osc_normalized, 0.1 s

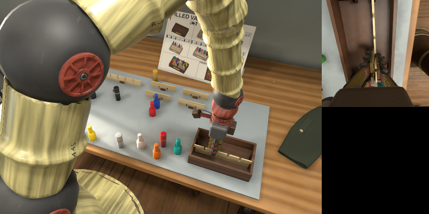R 513 -178 66, 1 0 -100, -99 -10 -1, 3. Base. Camera -22 -247 820, 61 32 -72, 45 -89 -1

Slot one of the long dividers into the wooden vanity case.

[-0.001, 0.004, -0.014, 0.000, 0.000, 0.000, 0.99, 0.000, 0.000, 0.000]
